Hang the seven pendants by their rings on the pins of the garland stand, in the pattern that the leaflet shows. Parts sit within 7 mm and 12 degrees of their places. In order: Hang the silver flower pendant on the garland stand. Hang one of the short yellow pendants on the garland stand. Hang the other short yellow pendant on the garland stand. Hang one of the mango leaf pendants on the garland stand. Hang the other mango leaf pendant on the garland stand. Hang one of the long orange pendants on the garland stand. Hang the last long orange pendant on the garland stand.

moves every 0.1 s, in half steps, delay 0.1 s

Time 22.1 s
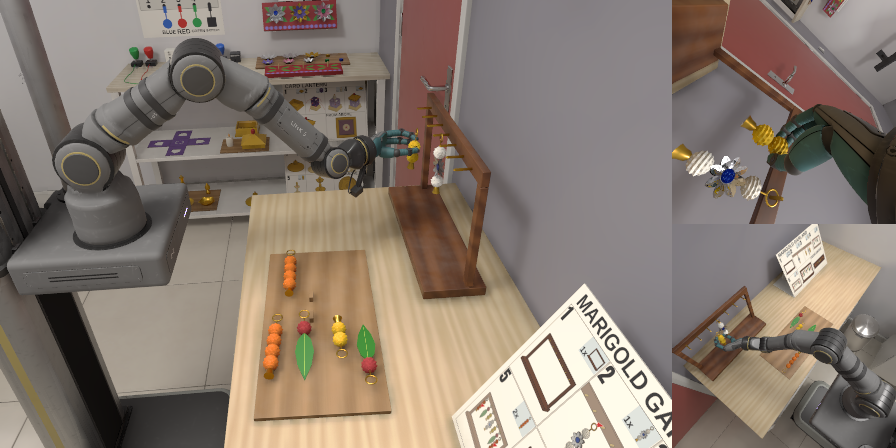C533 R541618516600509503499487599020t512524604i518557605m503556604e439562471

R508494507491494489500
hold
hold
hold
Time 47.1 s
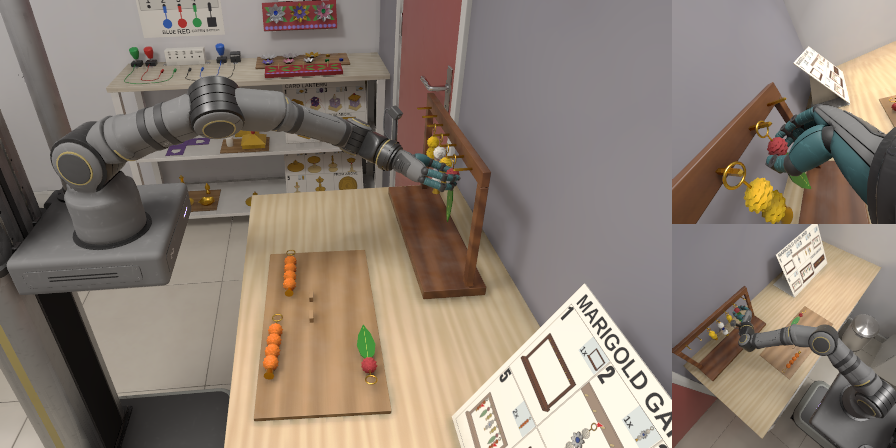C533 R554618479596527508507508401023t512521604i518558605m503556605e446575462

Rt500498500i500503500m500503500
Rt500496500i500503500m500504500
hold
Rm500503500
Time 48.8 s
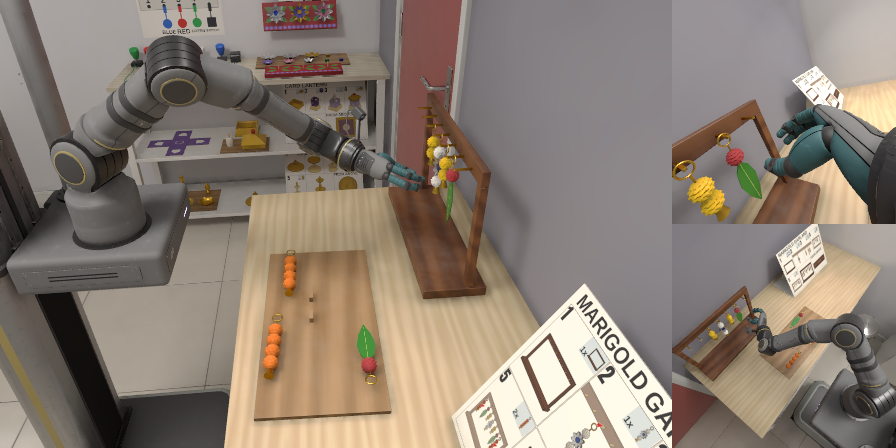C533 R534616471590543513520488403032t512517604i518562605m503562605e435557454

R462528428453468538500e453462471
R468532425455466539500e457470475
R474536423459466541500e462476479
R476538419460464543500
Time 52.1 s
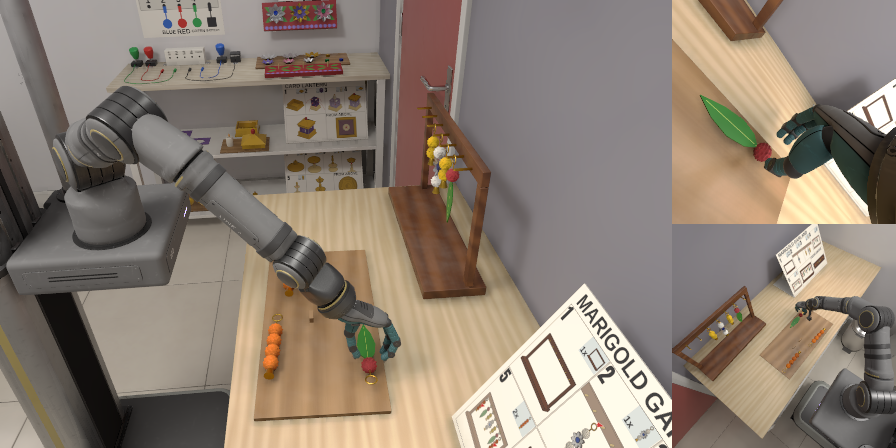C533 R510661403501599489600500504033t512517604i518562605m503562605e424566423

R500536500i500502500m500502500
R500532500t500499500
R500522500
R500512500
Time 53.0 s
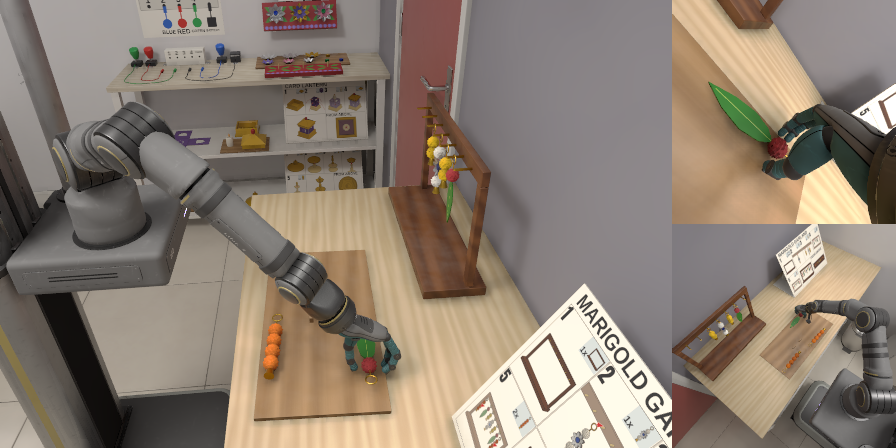C533 R510669403500599489600500504039t513513604i518565605m504566605e426571421

Rt500504500i500496500m500496500
Rt500506499i500497499m500499499
Rt501510498i500494498m500498499
Rt501516496i500490497m500495499
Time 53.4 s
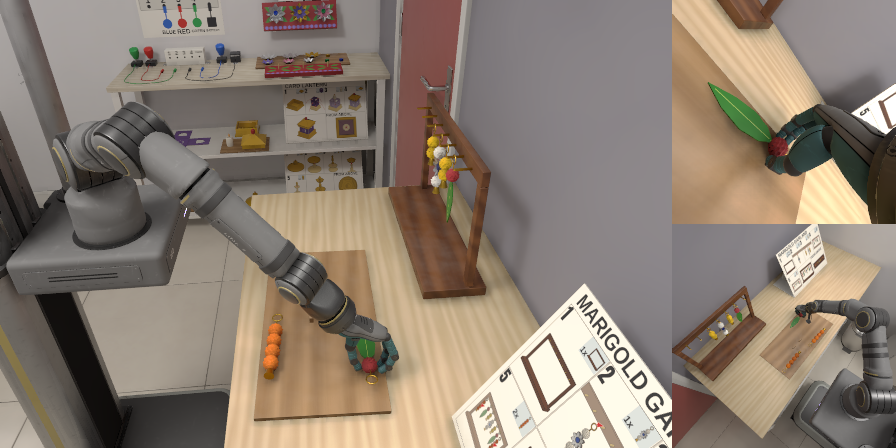C533 R510669403500599489600500504025t513521604i518558605m504560605e426571421

R500494500t501513497
R500482500t501512497i499490498
R501460504499498498500i499489497m500497499
R504436512495494497500
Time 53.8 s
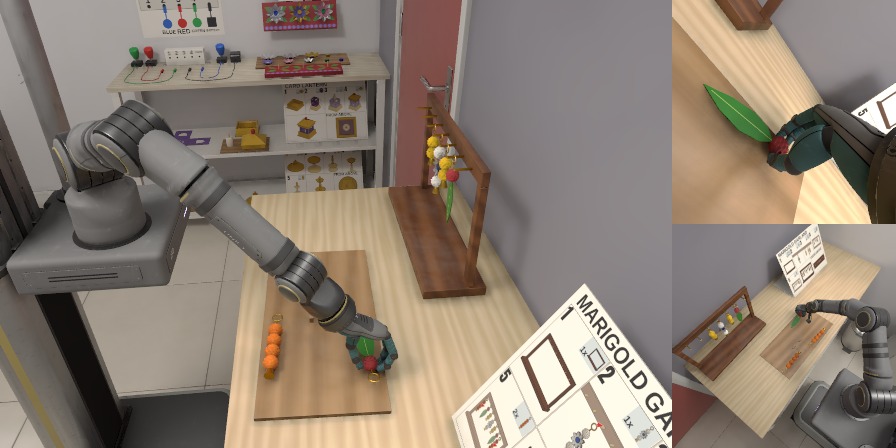C533 R510667403500599489600500504020t512524604i518557605m504557604e426571421

R509418534490484490500t502513496m500497499
R520410566481474482500
R527414597476466476500
R533424620470462473500
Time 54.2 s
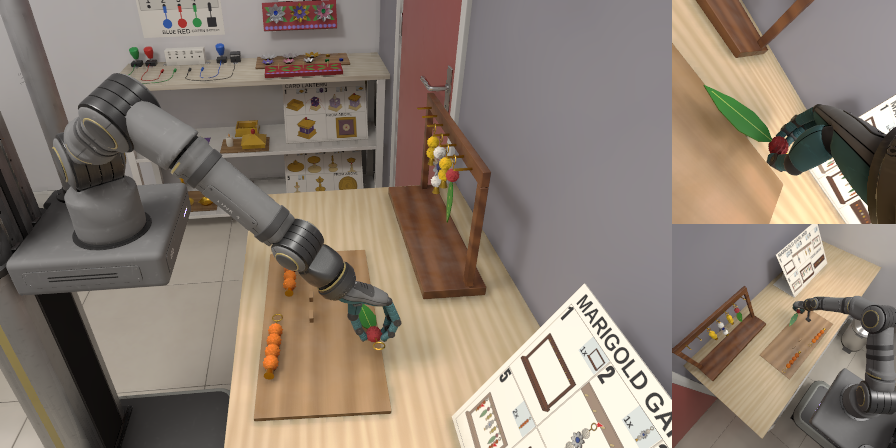C533 R512653410509598482599494515020t512524604i518557605m503556604e422562424

R534438632469460471500
R534448637471458470500
R533454640472458469500e506480533
R533458640472458469500
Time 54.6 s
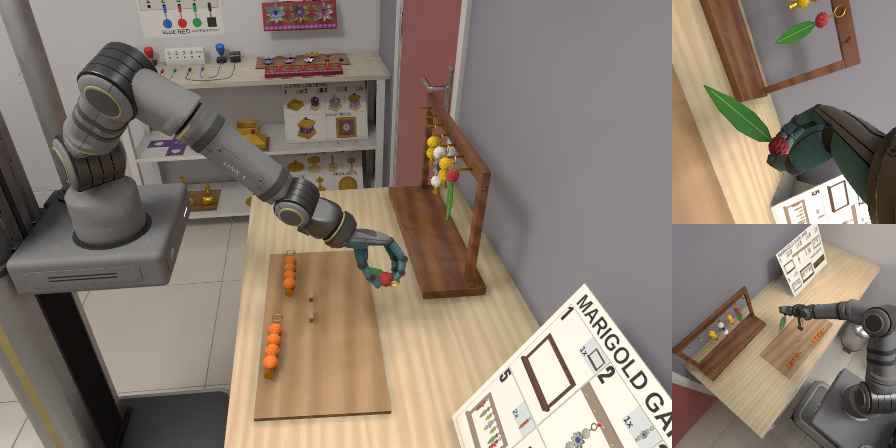C533 R519642432532590469590482540020t512524604i518557605m503556604e421554432

R532462641472458466500
R530466643472458466500
R529466641474458464500
R529466641474458464500
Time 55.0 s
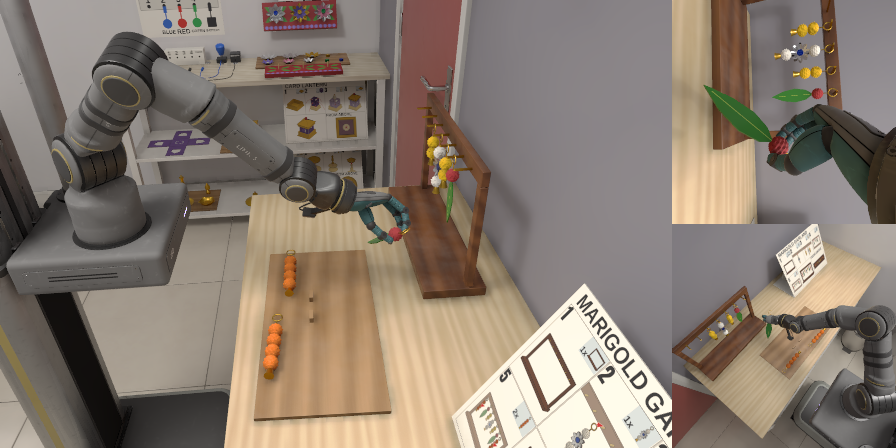C533 R525635457557575467572474565020t512524604i518557605m503556604e424552438

R526468641474458464500e534516532
R526470641474458462500
R525470642474460462500
R526470641476460460500
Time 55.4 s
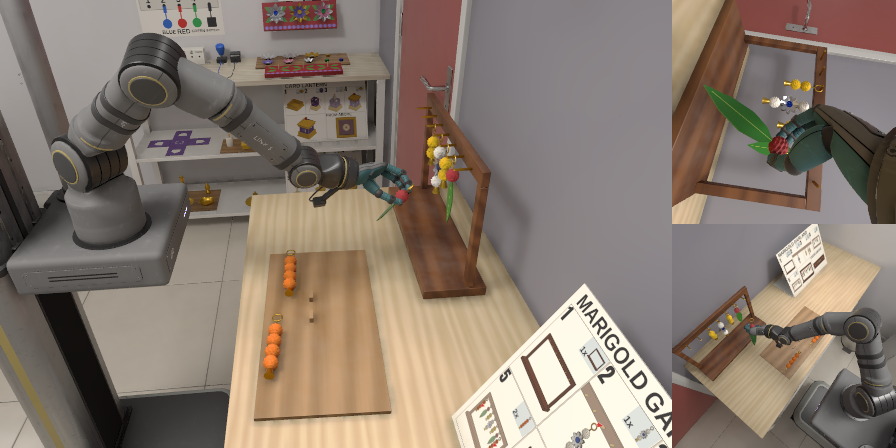C533 R530629482579555473547473584020t512524604i518557605m503556604e429554445

R523470640476462460500
R522472639476462460500e541538541
R521472637476462458500
R523470633476464458500
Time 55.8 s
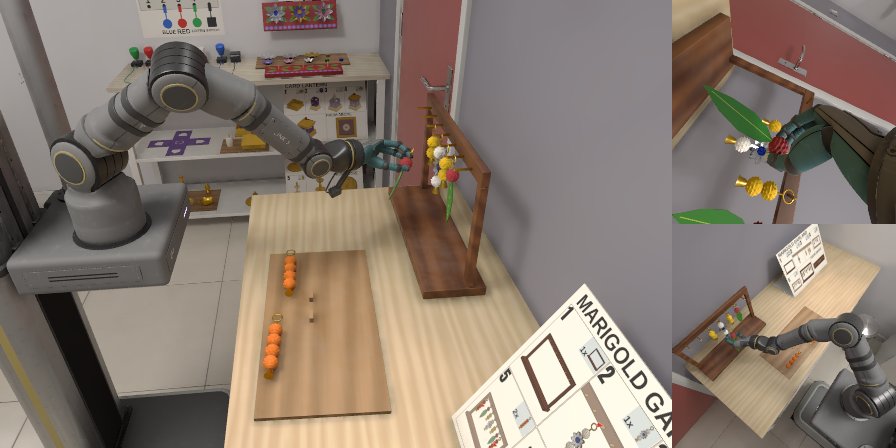C533 R535623507594531487520479596020t512524604i518557605m503556604e436559453

R521472619477468459500
R521476599481472464500
R518484570485478471500
R514490543489486480500
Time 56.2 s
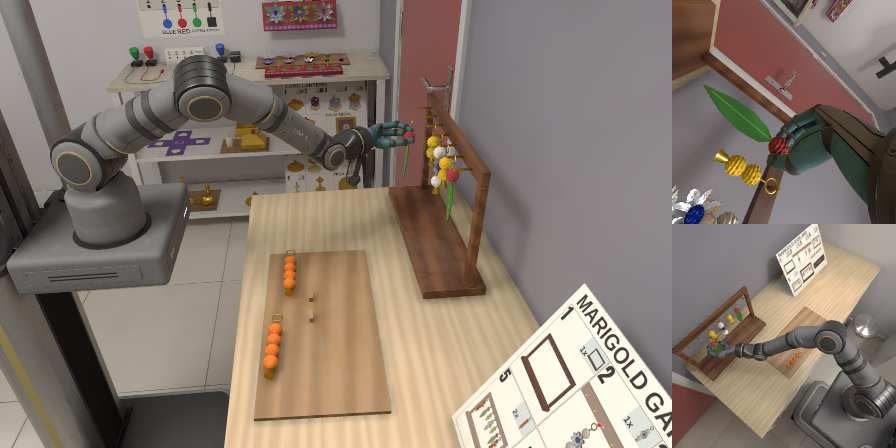C533 R539618528600507503498490599020t512524604i518557605m503556604e442566461

R509494521494492489500
hold
hold
hold
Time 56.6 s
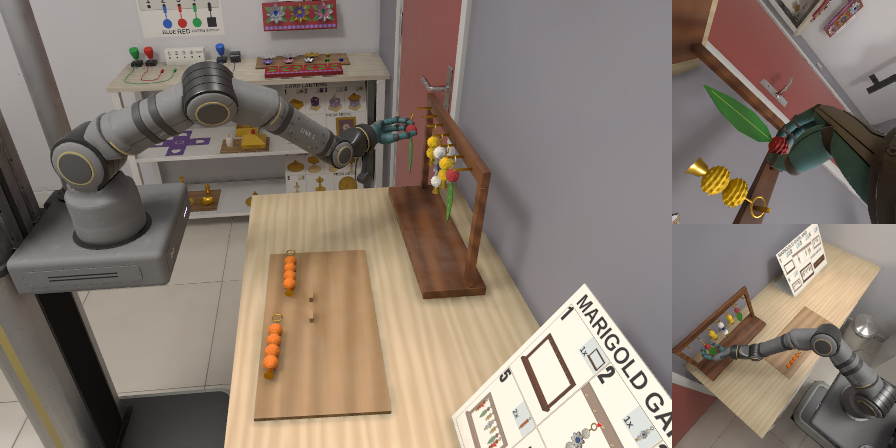C533 R541616532600501508492494599020t512524604i518557605m503556604e444570464

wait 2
R500500497
R499498496
hold
R500498497
hold
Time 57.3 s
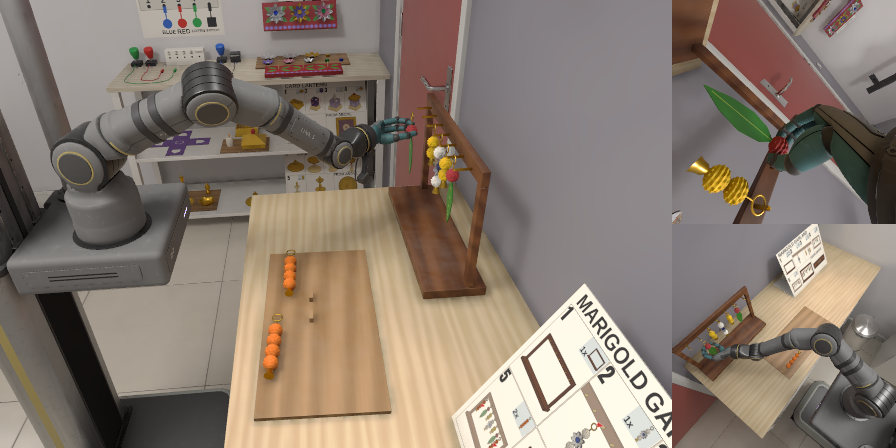C533 R541616532600501508492494599020t512524604i518557605m503556604e444569464

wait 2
R512500498503500500500
R524502498
R536502500503500500500
R538500500
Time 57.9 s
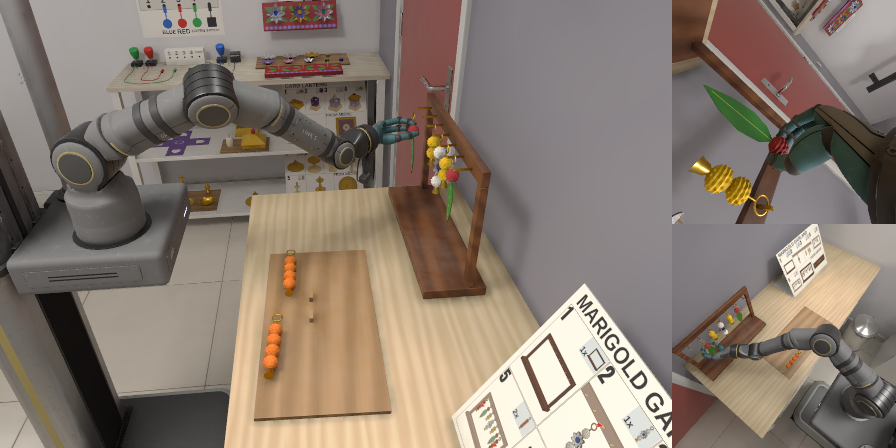C533 R542616532600501508492493599020t512524604i518557605m503556604e445571464

R534498501
R530502502
R521504501
R513508500
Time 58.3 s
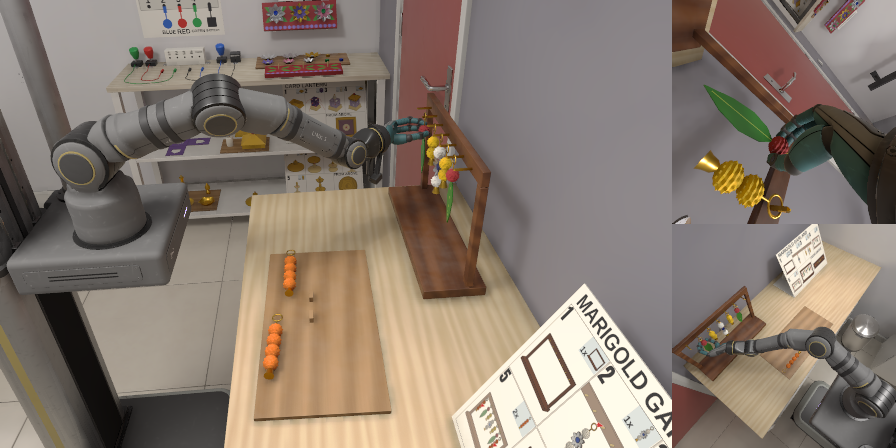C533 R549617532600501508492492599020t512524604i518557605m503556604e447576466

hold
Rt503513496m500497499
hold
hold
